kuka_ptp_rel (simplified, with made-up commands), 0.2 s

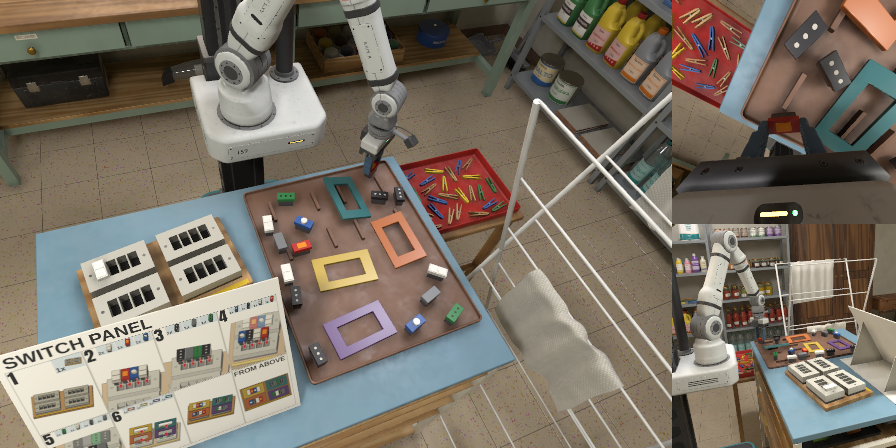R joints -45 22 130 0 28 8, 334 278 899, 0 0 -100, 60 -80 0, 44. Torso joints 505. Base. Camera 1052 -190 1779, -51 28 -81, 35 93 10

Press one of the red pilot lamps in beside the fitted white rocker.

PTP_REL {A1 0.99, A2 -4.34, A3 -0.30, A4 0.01, A5 4.69, A6 0.00}
GRIP(34.7)
